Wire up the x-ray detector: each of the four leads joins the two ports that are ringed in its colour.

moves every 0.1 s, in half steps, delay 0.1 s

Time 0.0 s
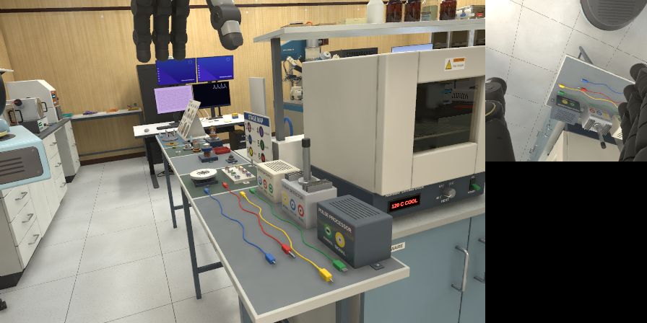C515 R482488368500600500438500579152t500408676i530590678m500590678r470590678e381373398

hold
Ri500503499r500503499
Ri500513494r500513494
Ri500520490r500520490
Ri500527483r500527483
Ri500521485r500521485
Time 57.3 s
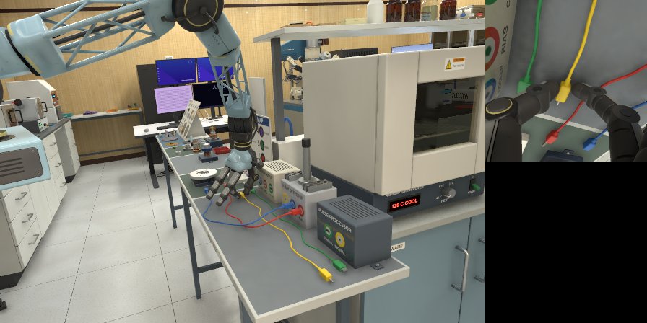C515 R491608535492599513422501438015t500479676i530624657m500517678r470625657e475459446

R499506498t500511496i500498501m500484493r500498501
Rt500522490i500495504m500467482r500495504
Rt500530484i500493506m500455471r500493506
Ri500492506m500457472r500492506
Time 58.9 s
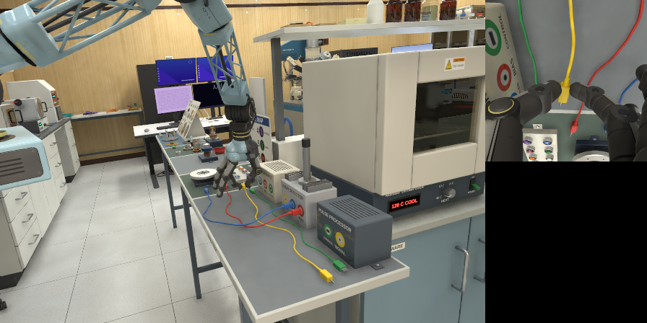C515 R493597527497599515404501473008t500482675i530596676m500514677r470595676e470445444

R513498461500536500500i500499500
R512498459500536500500r500501499
R514498458498536501500
R512500459498536501500
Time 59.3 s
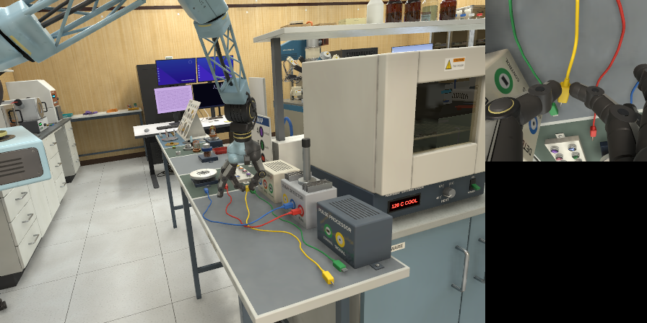C515 R496597519500599515400500500008t500482675i530594676m500514677r470594676e467439443

R513500461500536500500
R512500459500536500500
R513500461498538501500
R513500461498538501500
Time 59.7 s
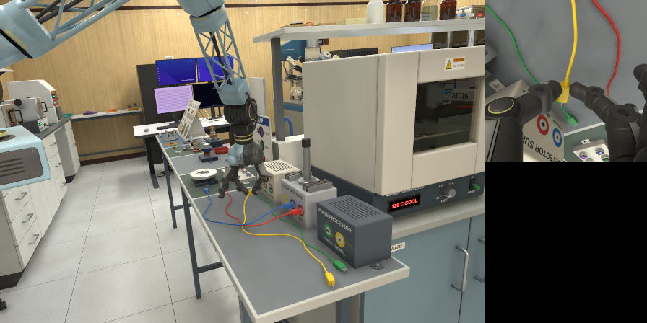C515 R499597511504599515404500526008t500482675i530594676m500514677r470594676e464434443

R512500459500536500500
R515500460499536498500
R515498460499536498500
R511500462498536501500
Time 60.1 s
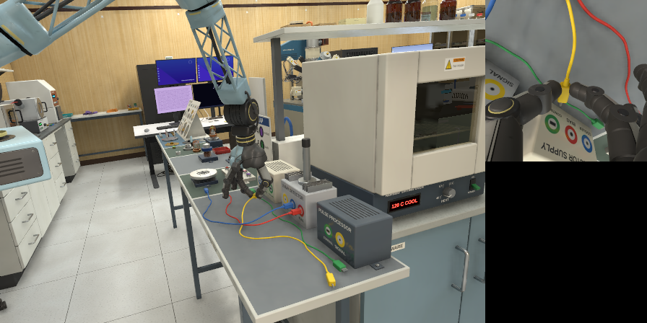C515 R502597502508599513414500551008t500482675i530594676m500514677r470594676e461431445

R512500459498536501500
R515500460500536500500
R517500464500536500500
R519500465500536500500
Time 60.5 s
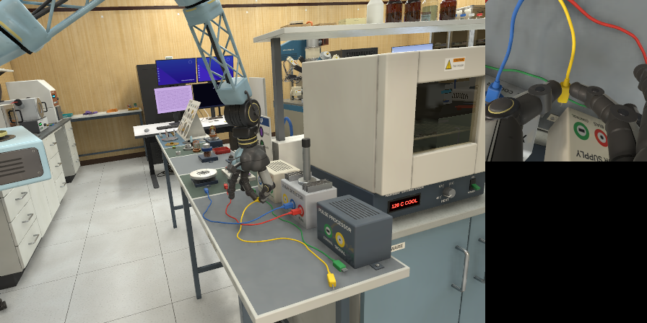C515 R505597494511599511431500572008t500482675i530594676m500514677r470594676e459428446

R525502471500534500500
R528502480500530500500
R527504492500522500500
R527504499
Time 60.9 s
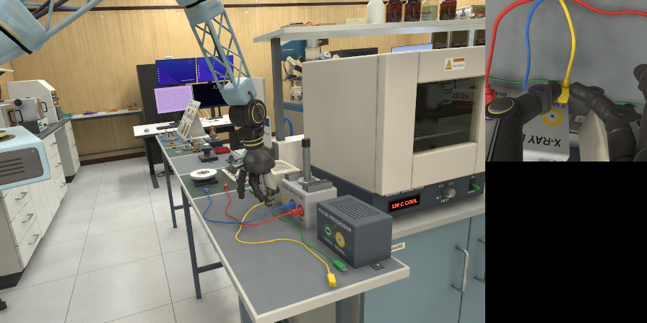C515 R510597489512599509450499586008t500482675i530594676m500514677r470594676e458428447

R521502505t500527486m500459475r500499501
Rt500522490i500497501m500466481r500496502
Rt500517493i500494503m500473487r500493503
Rt500512495i500496502m500479491r500496502
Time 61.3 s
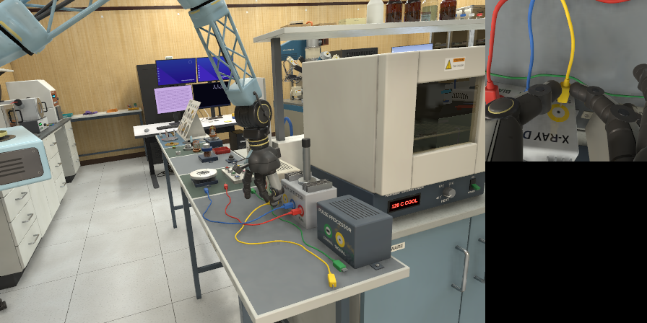C515 R514598489513599508452499588008t500482675i530593677m500514677r470592677e460430447

Ri500500501r500501500
R503500501500502500500t500513495i500503499r500503499
R505498502
R508498502499504498500i500502498r500503499
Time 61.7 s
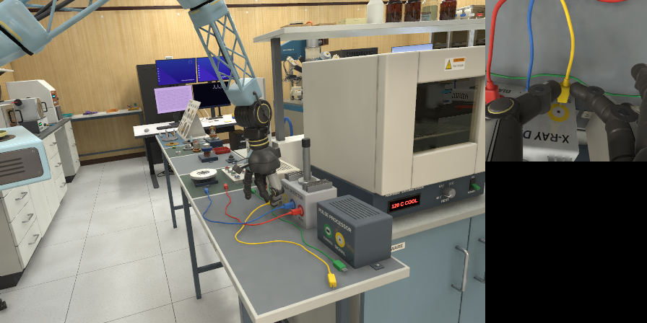C515 R514598489513599508453499588009t500481675i530592678m500514677r470591678e460430447

R509500504
R507500505
R508500502500502500500
R507500501
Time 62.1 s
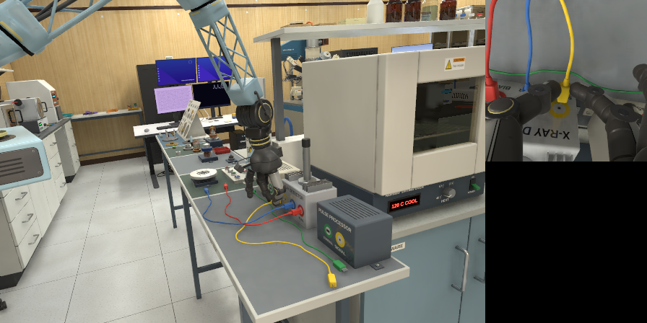C515 R516598490514599507454500589009t500481675i530593676m500514677r470594677e459430449

R505500502
hold
R504498500
hold
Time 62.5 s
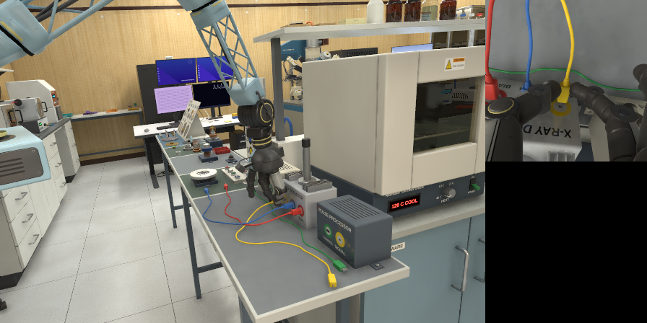C515 R517598491514599507455500589009t500481675i530593676m500514677r470594677e460431449

R504500503
R504500503
R505500502
R506500503t500515494i500501500m500477489r500500499
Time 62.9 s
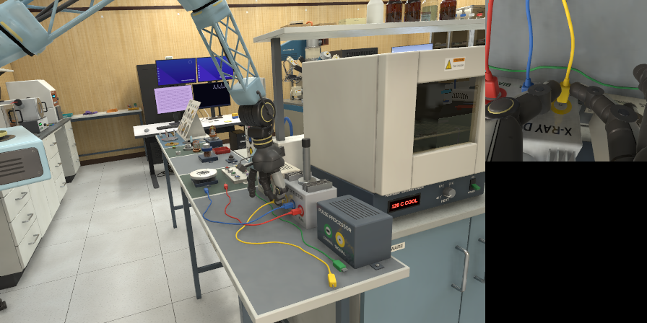C515 R517597491514599507455500589009t500481675i530593676m500514677r470594677e460431449

R506502503t500518492m500472485
Rt500521490m500468482
R504500503t500524489m500464479
Rt500527487m500460476
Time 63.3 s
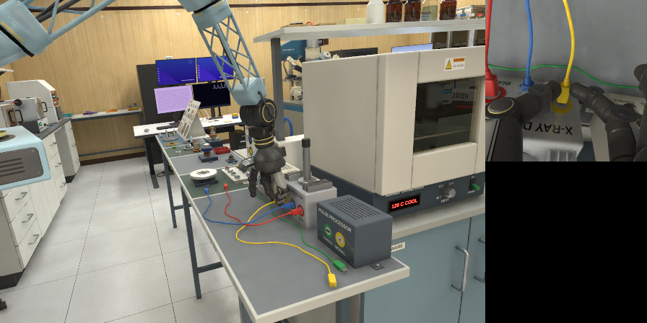C515 R518598491514599507455500589009t500482675i530594676m500514677r470594676e460432449

Rt500529485m500456472
hold
R501500502500498500500t500532482m500452467
R499500503500494500500t500533481m500451465
R499500503500494500500
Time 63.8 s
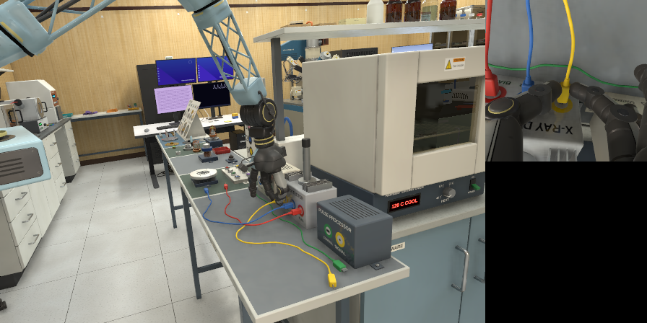C515 R518598491514599507454500589008t500482675i530594676m500514677r470594676e460432448

R499500503502494499500
R500500504502494499500
R506500506500496500500
R509500509
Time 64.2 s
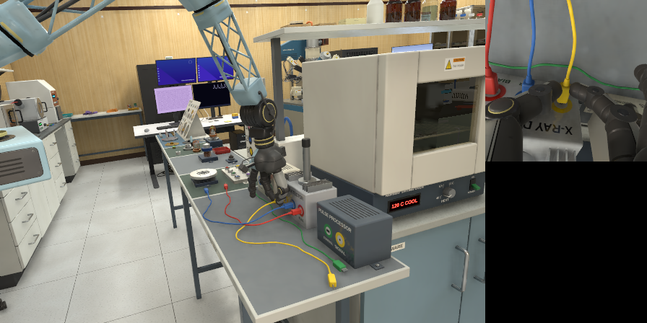C515 R518598491514599508451500587008t500483674i530594676m500514677r470594676e461432447

R512500509
R515498510
R515500510
R515500510
